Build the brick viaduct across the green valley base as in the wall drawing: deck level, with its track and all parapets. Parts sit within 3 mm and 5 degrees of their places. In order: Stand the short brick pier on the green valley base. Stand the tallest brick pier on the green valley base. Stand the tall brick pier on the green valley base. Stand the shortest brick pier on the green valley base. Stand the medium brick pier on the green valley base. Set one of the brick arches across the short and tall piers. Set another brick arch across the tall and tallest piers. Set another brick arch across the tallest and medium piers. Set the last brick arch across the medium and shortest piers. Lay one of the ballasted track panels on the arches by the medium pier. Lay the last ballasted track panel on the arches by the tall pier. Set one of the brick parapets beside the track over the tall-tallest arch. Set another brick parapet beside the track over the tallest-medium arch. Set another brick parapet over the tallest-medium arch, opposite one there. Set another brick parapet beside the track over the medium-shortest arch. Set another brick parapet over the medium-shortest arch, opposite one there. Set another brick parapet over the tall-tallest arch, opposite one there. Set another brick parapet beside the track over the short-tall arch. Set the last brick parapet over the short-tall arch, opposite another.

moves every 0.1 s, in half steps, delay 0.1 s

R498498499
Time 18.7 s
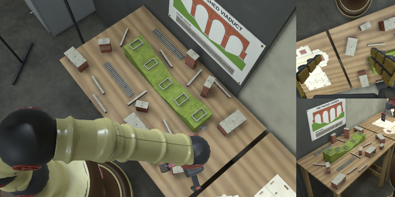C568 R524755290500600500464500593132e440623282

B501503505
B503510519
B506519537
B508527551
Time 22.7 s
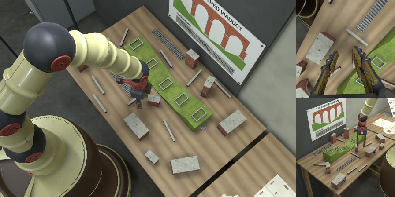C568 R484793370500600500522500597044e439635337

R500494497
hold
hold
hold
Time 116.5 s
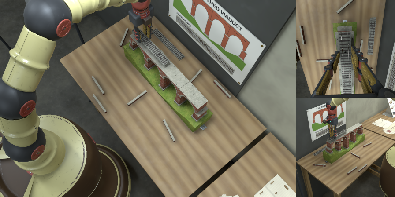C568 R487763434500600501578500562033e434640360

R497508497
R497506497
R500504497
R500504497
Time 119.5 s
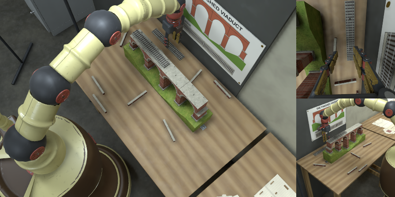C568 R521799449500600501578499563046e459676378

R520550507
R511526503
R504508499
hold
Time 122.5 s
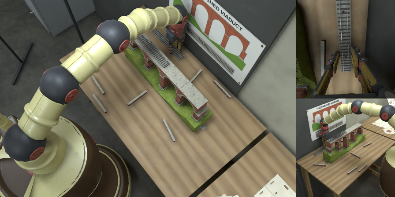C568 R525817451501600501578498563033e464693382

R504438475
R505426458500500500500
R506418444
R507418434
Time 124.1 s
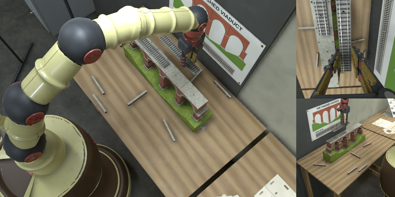C568 R534758398502600502578497562033e454643345

R513492396
R513496399
R513506410
R509516427
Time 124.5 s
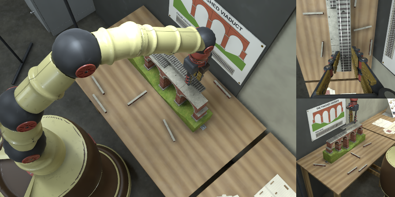C568 R538757376502600502578497562033e453638335

R505522452
R503520476
R500512492
hold
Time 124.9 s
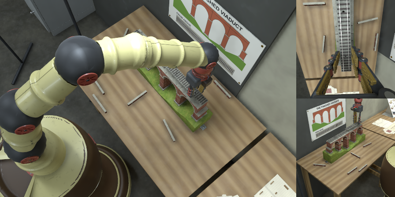C568 R539763367501600502578498562033e455638330

hold
R496494498
R496496498
R494504503
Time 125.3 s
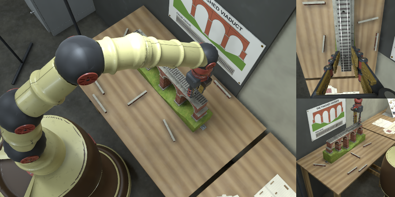C568 R539763367502600501578498562033e455639330

R494512505
R496512504
R496508501
R496506498
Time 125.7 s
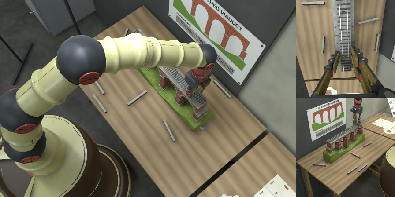C568 R539765368502600501578498562033e456639331

R496506498
R499504499
R499502499
hold
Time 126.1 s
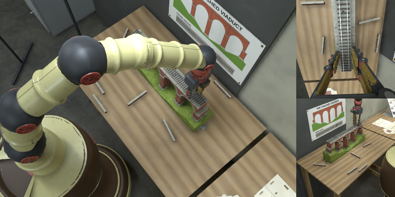C568 R538767367501600502579498562033e456640331

R497498500
hold
hold
R499498499500500500510
R499498499500500500509
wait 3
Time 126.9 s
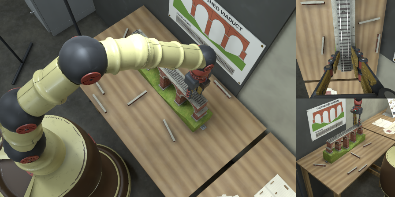C568 R538767367501600501578498562034e457640332

hold
hold
hold
R496488498
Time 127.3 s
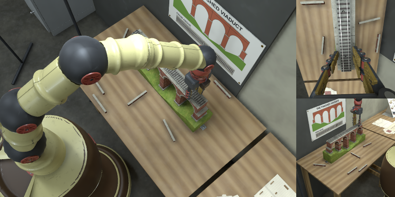C568 R538767367501600502578498562042e457640332

R496472498
R489460491500504500479
R477454478500506500500
R464462463500510500500
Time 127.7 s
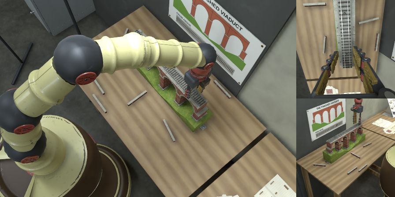C568 R537762366501600501580498560042e454638330

R450478448500514500500
R443506441499516501500
R447530445497514503500
R458554457498512504500
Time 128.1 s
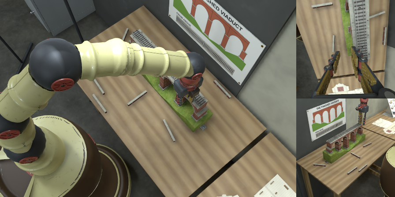C568 R527760355502600501585498552029e445631324

R470574470499510501500
R477586475499506501500
R477590478500506500500
R477590478500506500500
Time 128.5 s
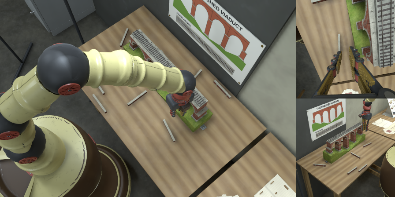C568 R521777348500600501589500547021e448635323

R476592479500504500500
R480588481499504499500
R481584482499506499500
R484570485
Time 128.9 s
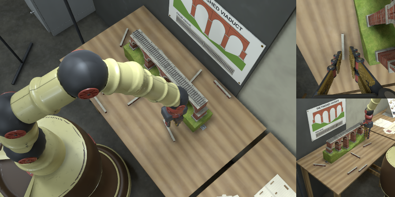C568 R517798344500600500590500543021e457643325

R488552490501502499500
R492530494
hold
R497498500
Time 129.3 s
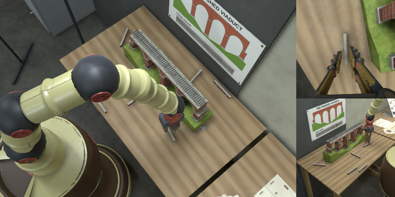C568 R515808342500600501591500541021e462650325

hold
R497498500
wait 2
R496498501
hold
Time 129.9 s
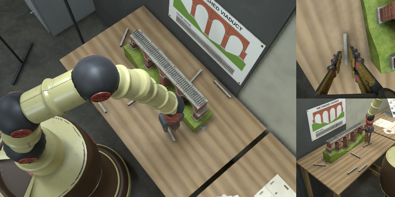C568 R515808342500600501591500542021e462650325

hold
R499496501
hold
hold
R499506499
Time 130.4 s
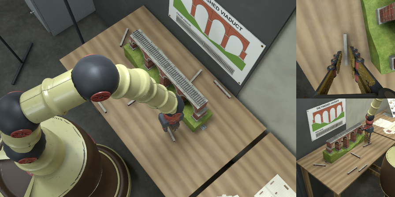C568 R515808342500600501591500542021e462650326

R499516499
R497522500
R497522500
R497518500
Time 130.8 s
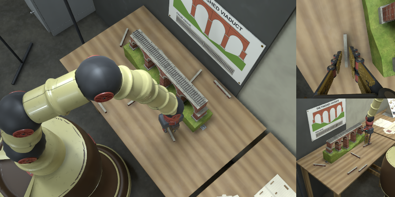C568 R515812342500600500591500542021e464653326

R499512499
hold
hold
R499496501500500500479
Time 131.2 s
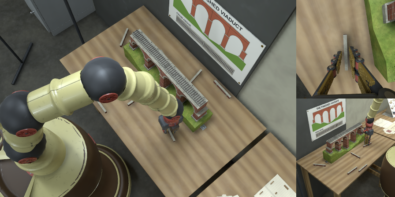C568 R515815342500600500591500542021e466655327

hold
hold
hold
hold
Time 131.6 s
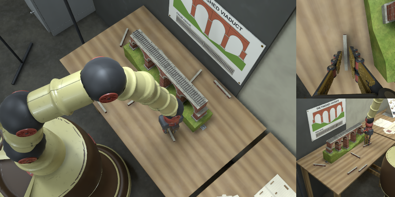C568 R515815342500600500591500542021e466655327

hold
hold
hold
hold
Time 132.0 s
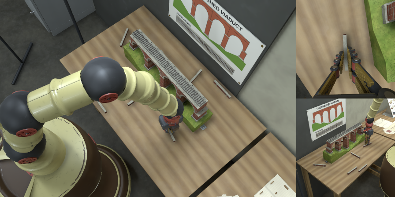C568 R515815342500600500591500542010e466655327

hold
R497494500
R497480503
R498464507
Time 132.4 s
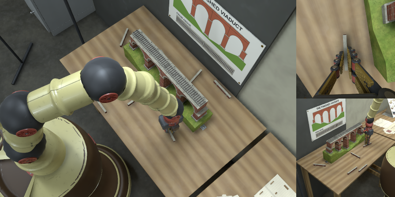C568 R515815342500600500591500542009e466655327

R501442518500498500500
R500426530500496500500
R499416541500494500500
R499414547500492500500
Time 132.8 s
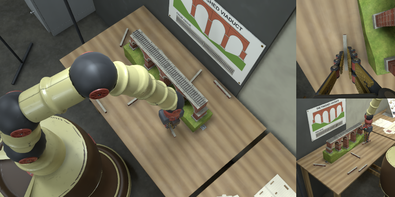C568 R515804346501600501590499543009e460648327

R501414548499492501500
R503412548500492503500
R503412548501492501500
R502412547501492501500
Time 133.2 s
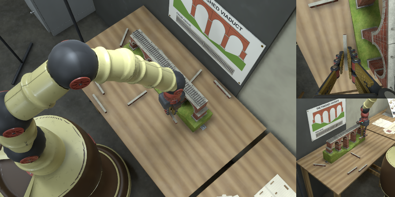C568 R515786357501600500588500548009e450639329

R501414548500492500500
R500418551500492500500
R503426560501492501500
R504438564501490501500
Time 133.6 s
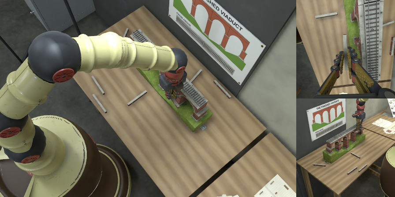C568 R516768368501600500585499553009e443632330

R504462567501488501500
R503482565500490500500
R501502545500492500500
R500508527
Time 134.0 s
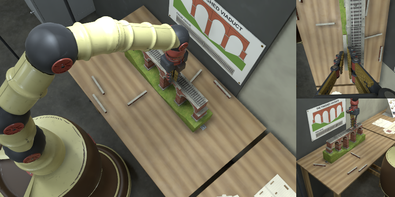C568 R516759382500600500580500560009e442632335

R500506508
hold
R499496496
hold
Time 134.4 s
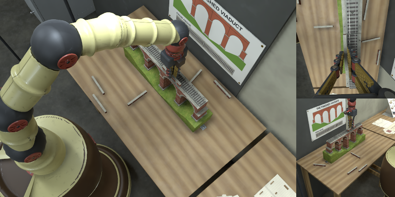C568 R516761386500600500579500561009e443633337

hold
hold
hold
R500496497
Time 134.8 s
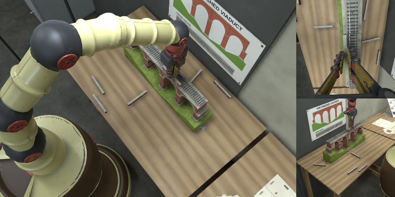C568 R517761386500600500579500561009e443634337

hold
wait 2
R499506499
R499514499
R497514497
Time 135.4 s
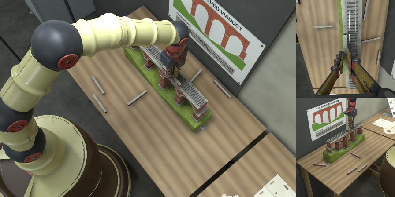C568 R517762386500600500579500561009e443634337

R499510499
R497506497
R497504497
R499502499
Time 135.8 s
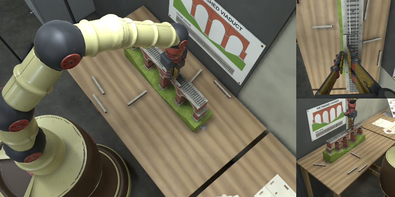C568 R517764386500600500579500561009e444635338

R499502499
hold
hold
R499498496500500500510
R499498496500500500508
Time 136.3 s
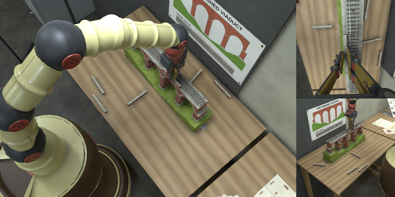C568 R517765386500600500579500561009e445635338

hold
R499498499
hold
hold
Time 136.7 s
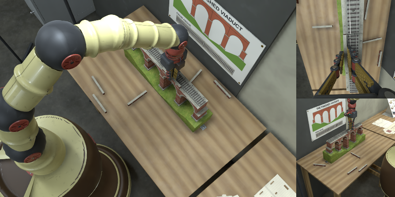C568 R517765386500600500579500561011e445635338

R499496499
R497484497500498500500
R494472497500494500505
R489464497500488500500
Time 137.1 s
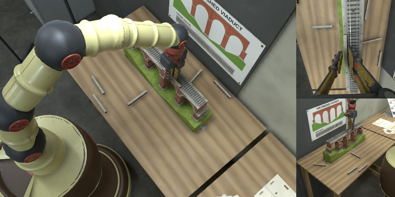C568 R516764386500600500579500562017e444635338

R482466498500480500500
R475478499500472500500
R470490497500466500500
R469496496500462500500
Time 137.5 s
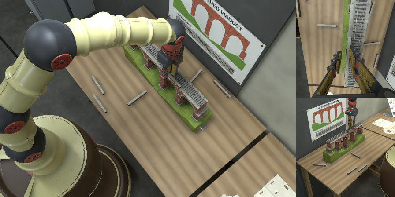C568 R513758386500600500569500572022e440631336

R466496496500462500500
R466498496501462501500
R468500497501462501500
R468510497500464500500
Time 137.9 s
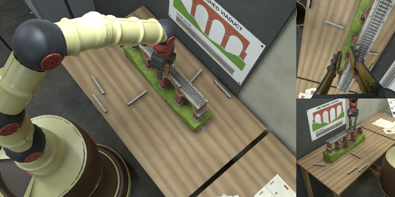C568 R506758385500600500546499589022e435629335

R466522496500464500500
R466538496500462500500
R468552497500462500500
R466562496500462500500
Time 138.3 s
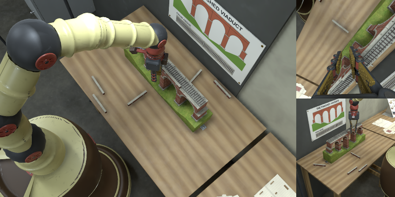C568 R499764385501600500519500598022e433629335

R468564494500464500500
R468564494500464500500
R466566496501462501500
R466566496501462501500
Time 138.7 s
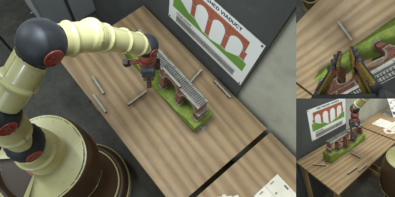C568 R492778385501600500491500600022e435633339

R466566496500462500500
R466564496501462499500
R466564496501464499500
R469562496501466499500
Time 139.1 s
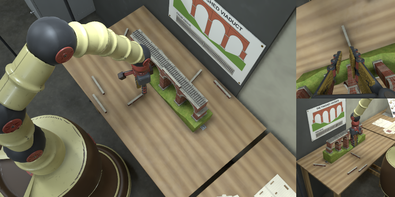C568 R485794384500600500462500593022e439639344

R472556496500468500500
R478544496501474501500
R487528498503482500500
R492512497501490499500
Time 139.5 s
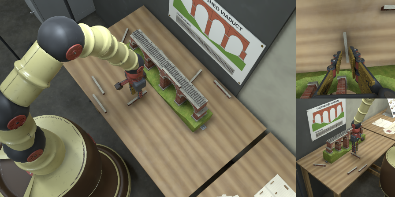C568 R479806384500600500442500581022e441646349

hold
R500496497500500500500
hold
R500498497
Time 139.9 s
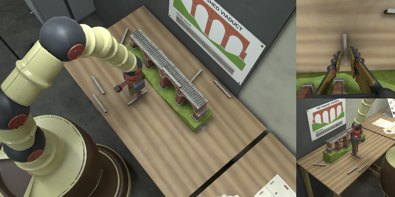C568 R478808384501600500438500579022e442647350

R500506497
R500514497
R500522497
R499524499
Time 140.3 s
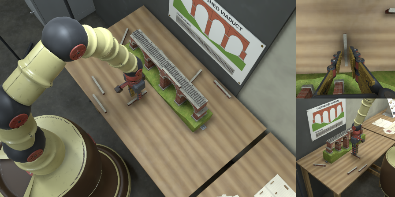C568 R478810384500600500438500579022e443648351

R497520497
R500512497
hold
hold
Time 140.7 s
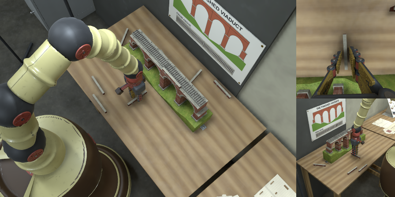C568 R478815384500600500438500579022e445651353

R499496499500500500478
hold
hold
hold
